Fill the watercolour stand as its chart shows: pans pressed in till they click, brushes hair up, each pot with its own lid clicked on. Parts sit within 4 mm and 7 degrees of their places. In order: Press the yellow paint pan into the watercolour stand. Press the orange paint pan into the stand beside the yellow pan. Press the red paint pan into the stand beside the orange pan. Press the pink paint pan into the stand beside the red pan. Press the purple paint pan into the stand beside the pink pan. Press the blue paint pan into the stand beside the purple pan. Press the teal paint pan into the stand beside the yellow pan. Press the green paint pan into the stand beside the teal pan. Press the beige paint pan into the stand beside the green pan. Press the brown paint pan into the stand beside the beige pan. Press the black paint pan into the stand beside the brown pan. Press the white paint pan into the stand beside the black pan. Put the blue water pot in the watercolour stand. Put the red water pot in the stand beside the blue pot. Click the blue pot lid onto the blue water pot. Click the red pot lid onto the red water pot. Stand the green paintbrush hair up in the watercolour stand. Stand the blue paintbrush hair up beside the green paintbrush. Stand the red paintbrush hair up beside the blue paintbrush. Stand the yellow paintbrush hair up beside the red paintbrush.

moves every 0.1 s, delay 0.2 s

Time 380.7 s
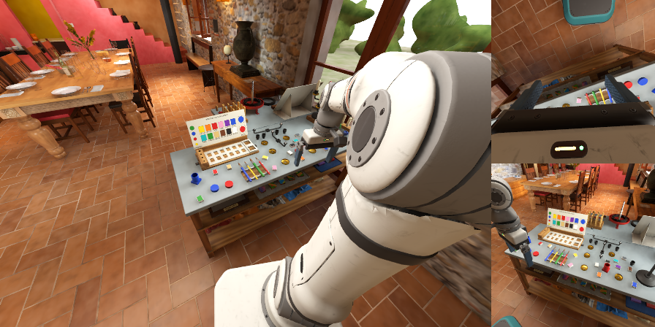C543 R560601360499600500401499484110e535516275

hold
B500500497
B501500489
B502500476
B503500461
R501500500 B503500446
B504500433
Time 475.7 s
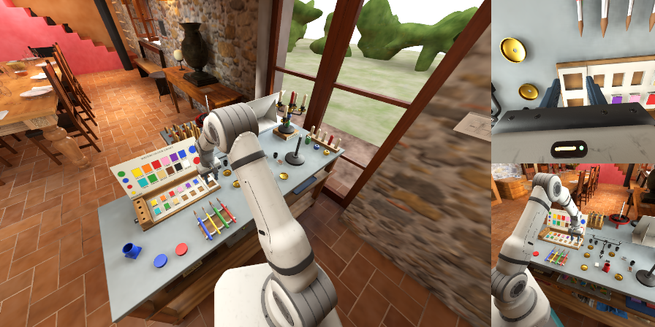C543 R460668397499600500422500438044e496549335

R549501527
R549501526500500499500
R549501526
R550501526
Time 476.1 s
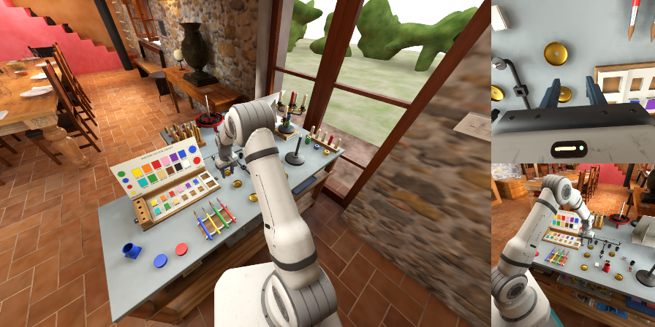C543 R480668409500600500422500438044e507550341

R550501527
R550501527
R549501527
R549501526
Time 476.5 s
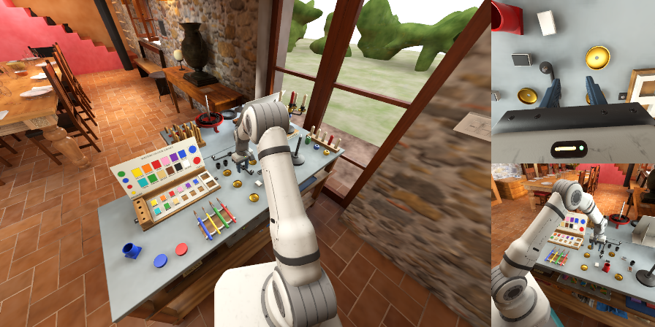C543 R500669420500600500422500438044e517554347

R549501527
R550501527
R550501527
R549501526
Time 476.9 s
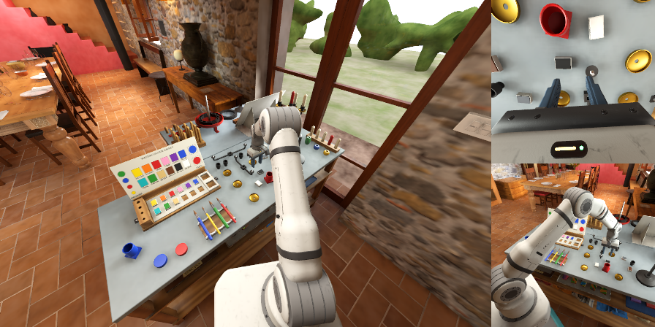C543 R520669431500600500422500438044e527560353

R549501526
R549501527
R550503527
R547505525
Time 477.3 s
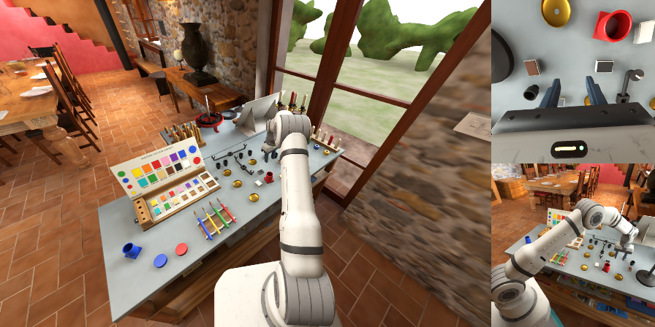C543 R540670443500600500422500438044e538569359

R535508518
R520510511
R508507505500500499500
hold
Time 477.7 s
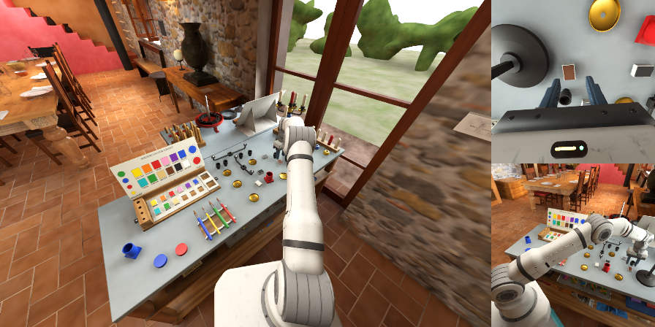C543 R555673451500600500422500438044e545581364

hold
R499499499500500500500
R500501500
R500506500
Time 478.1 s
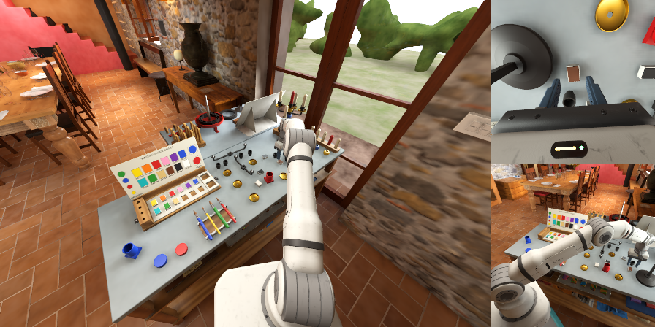C543 R556673451500600500422500438044e546582364

R500512500
R499519499
R499522499500499500500
R499519499
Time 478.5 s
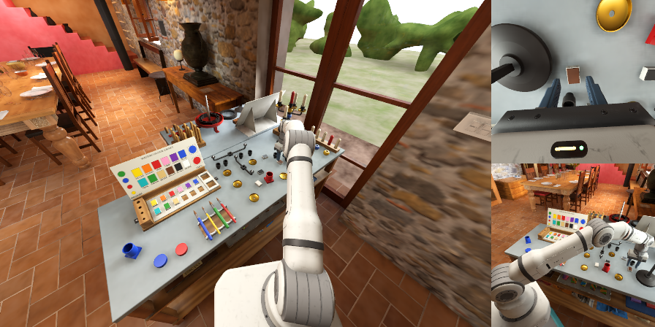C543 R556678451500600500422500438044e546585365

R500512500
hold
R500501500
hold
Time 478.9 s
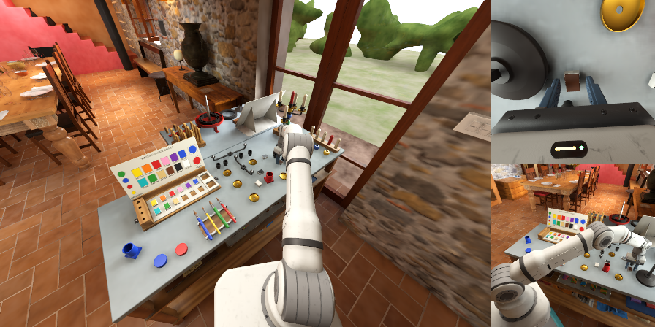C543 R555684451500600500422500437044e546588366

R500500500500500500460
R500500500500500500460
R500500500500500500460
R500499500500500500460
R500499499500500500467
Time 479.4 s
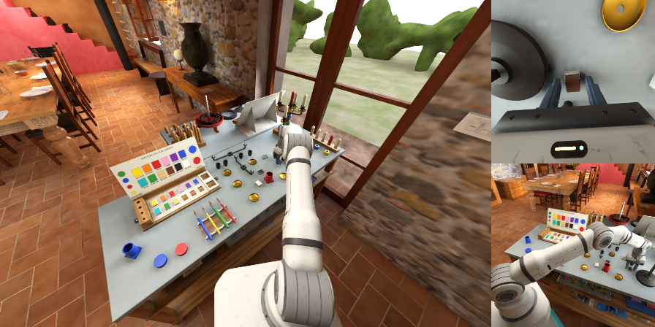C543 R555684451500600500422500437033e546588366

hold
hold
R500500500
hold
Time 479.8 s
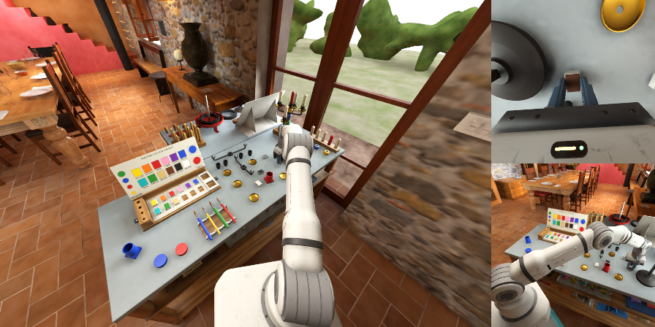C543 R555684451500600500422500437025e546588366

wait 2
R500486500
R499472499
R491460495
R480459489
R466467482
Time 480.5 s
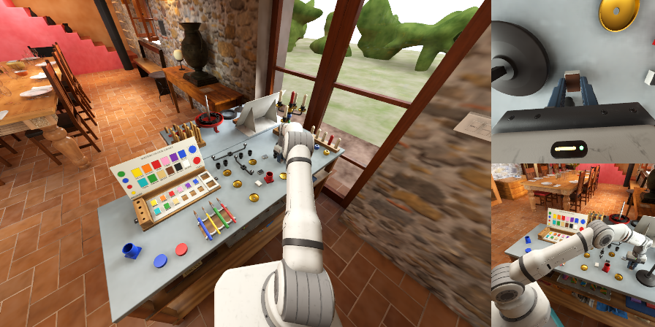C543 R555677451500600500422500437025e545582364

R458478477
R452489475
R451494475
R451498474
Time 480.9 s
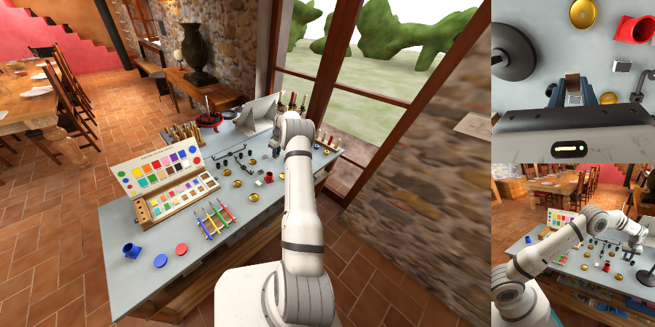C543 R541665443500600500422501437025e536566357

R451500474
R451500474
R451500474
R451500474
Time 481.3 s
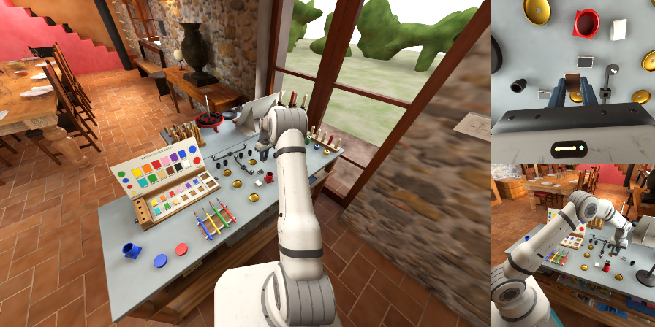C543 R521664432501600500422501437025e526557351

R451501474
R451500474
R451500474
R451500474
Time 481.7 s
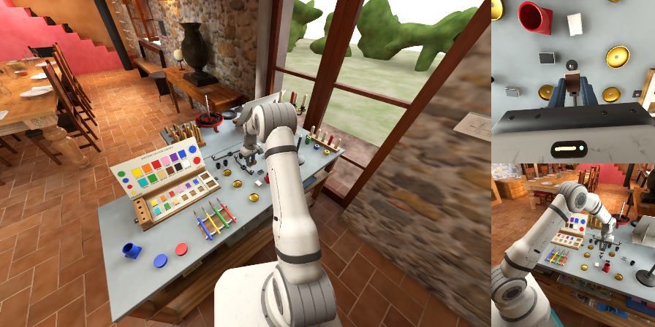C543 R501664421501600500422501437025e516552346

R451500474
R451500474
R450500474
R451501474
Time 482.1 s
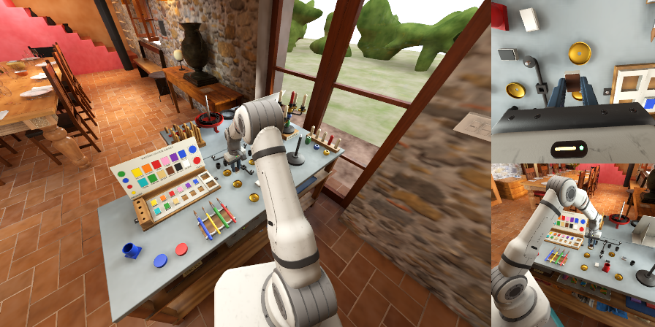C543 R481665410501600500422501437025e506549340

R451500474
R451500474500500501500
R451500474
R451501474
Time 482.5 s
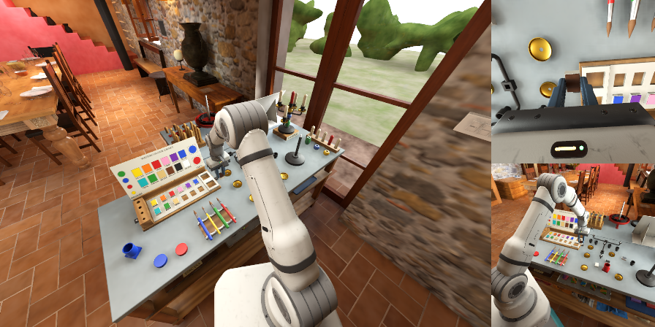C543 R461665399501600500422501437025e496549335

R451500475
R451501474
R451503475
R452509475
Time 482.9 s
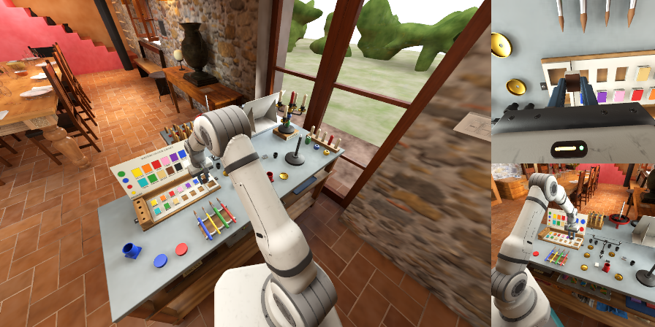C543 R441665388501600500422500437025e486551329

R456515477
R470518484
R484517491
R495510497
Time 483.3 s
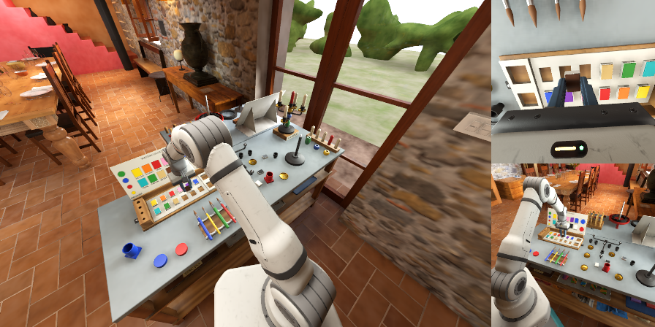C543 R422669378501600500422500437025e476556326

hold
R500500500
hold
R500501501
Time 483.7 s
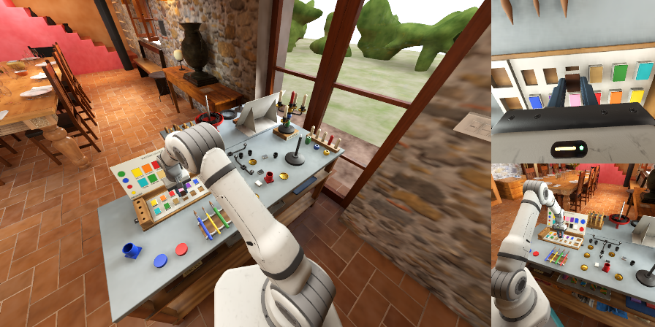C543 R420673377500600500422500437025e474558327

R501505500
R501511500500501500500
R500513500
R500512500
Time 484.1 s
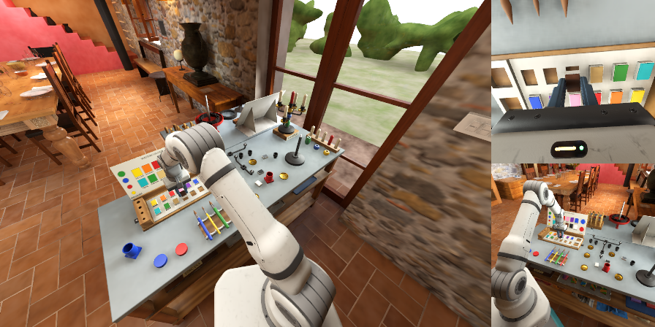C543 R420675377500600500422500437025e474559327

R500511500
R500512500
R500513500
R500514500
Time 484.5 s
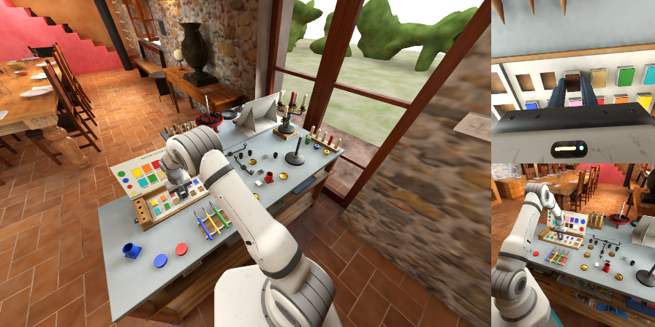C543 R420680377500600500422500438025e472562329

R500515500
R500514500
R500509500
R500503500
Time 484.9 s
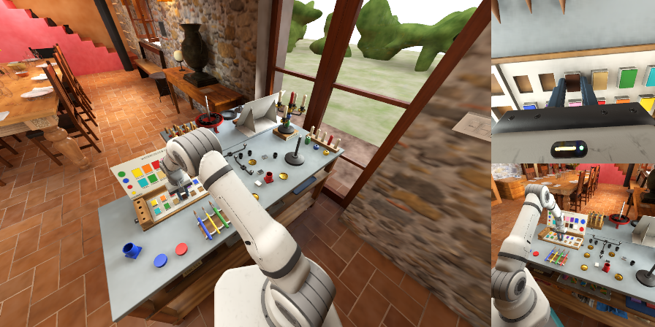C543 R419681378500600500422500438025e471563330

R500500500
R500498500
R500497500
hold
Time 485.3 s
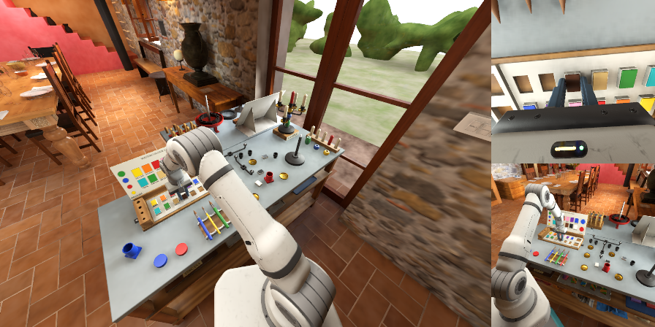C543 R420680377500600500422500438025e472562328

hold
R500497500500500500510
R500497500500500500508
hold
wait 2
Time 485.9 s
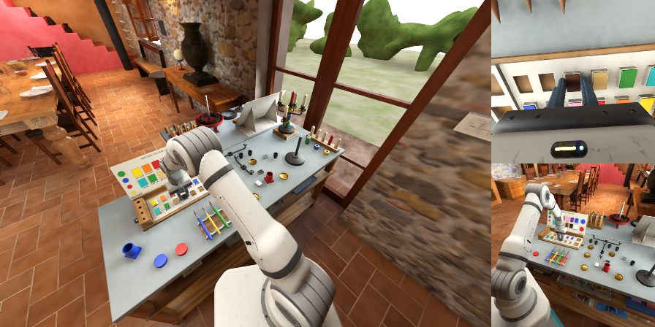C543 R419679377500600500422500438033e473561328

hold
hold
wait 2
R503487501500497500500
R508474503500493500500
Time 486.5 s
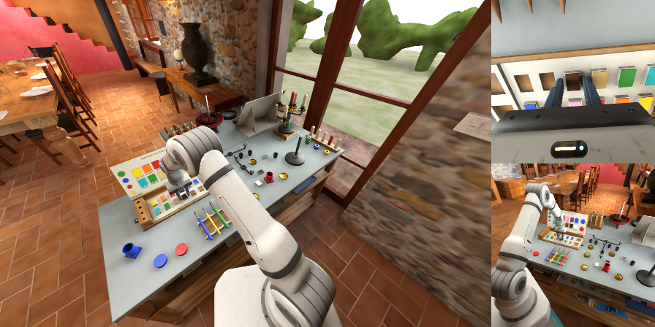C543 R419680377500600500422500438033e473561328

R519464509500487500500
R531466514500483499511
R541474520499481499500
R546483522499481500500
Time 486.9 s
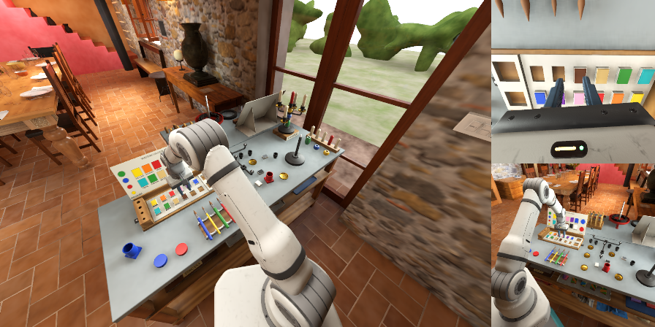C543 R427667380500600500433500426033e479553327

R549491523500481500500
R550496524500481500500
R550500524500481499500
R550504524500481499500
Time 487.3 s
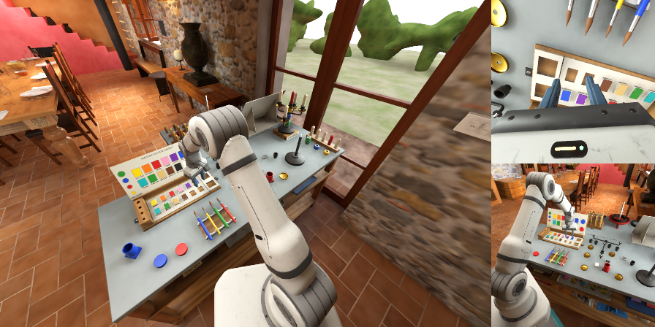C543 R446663390500600500455500411044e491548330

R550504524500481499500
R550504523500481500500
R550505524500481500500
R550505524500481500500
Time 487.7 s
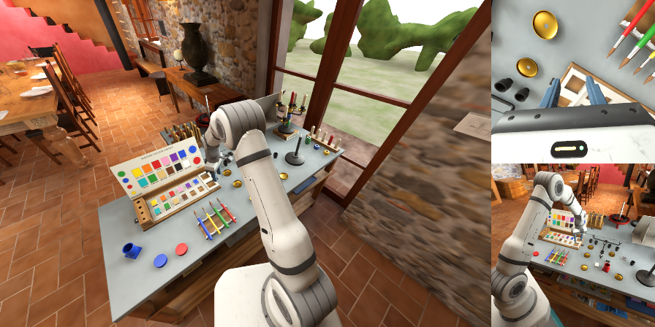C543 R466664400500600499481499402044e500548336

R550505524501481499500
R550505523501480499500
R550505523500480500500
R550505524500481500500
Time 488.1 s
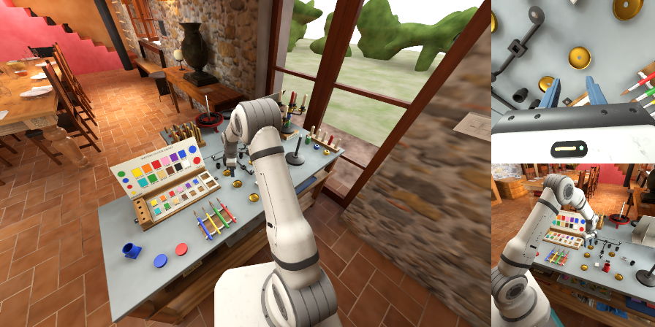C543 R487666410500600500508500400044e510549341

R550504524500481499500
R549505523500481499500
R549506524500481500500
R547508523500482500500
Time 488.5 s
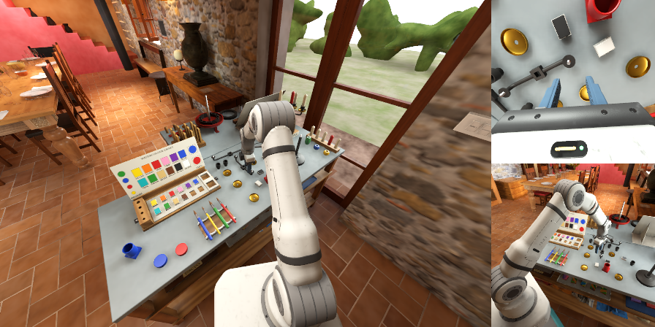C543 R507668420500600500535500406044e521553347

R535511516500485500500
R520512509500490499500
R508508504
R502503501501499500500
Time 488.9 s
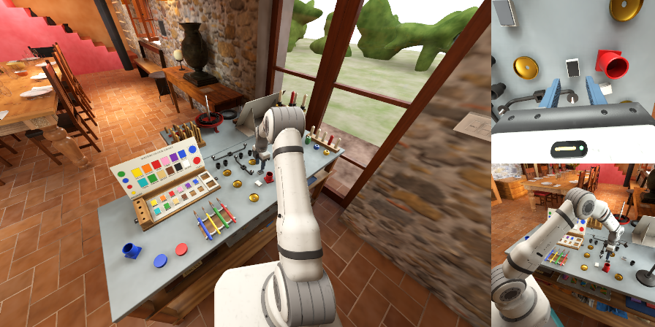C543 R522673428500600499554500416044e528559353

hold
hold
hold
hold
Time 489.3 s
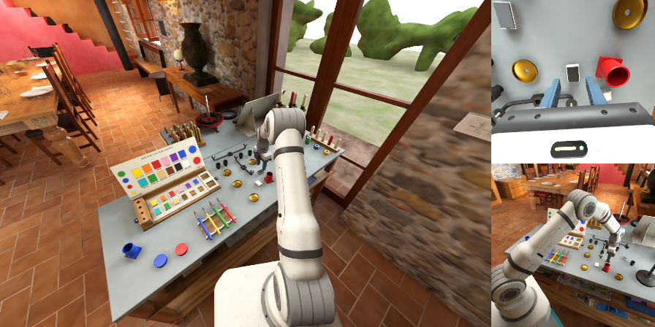C543 R522673428500600500555500416044e528559353

R500505500
R500512500
R500520500
R499522500
R499519500
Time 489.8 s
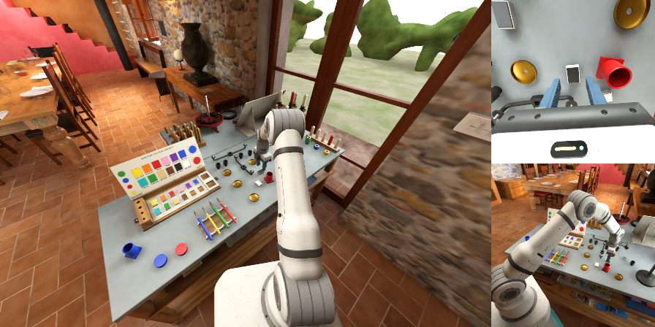C543 R522677428500600500555500416044e528562354

R500512501
R500506500
hold
hold
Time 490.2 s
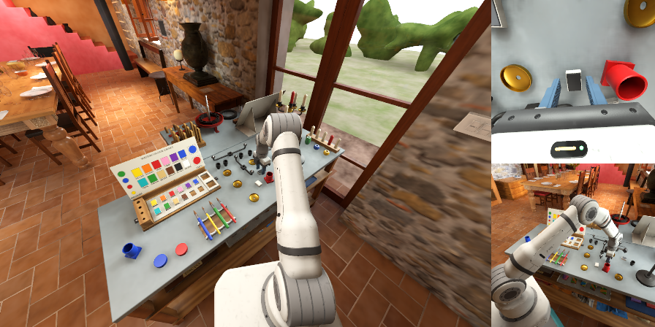C543 R522684428500600500554500416044e528565357

R500499499500500500460
R500499500500500500460
R500499500500500500460
R500500500500500500465
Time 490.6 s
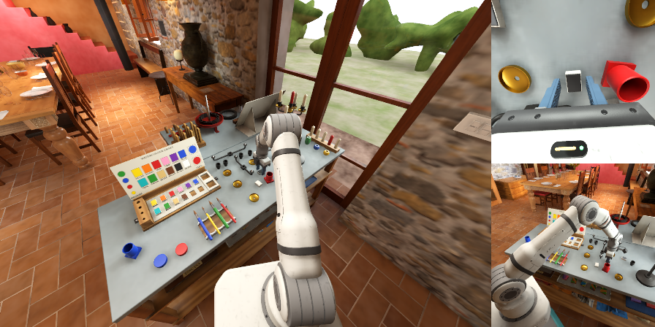C543 R522684428500600500554500416035e528565357

hold
hold
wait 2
R499487499500502500500
R497473498500506500500
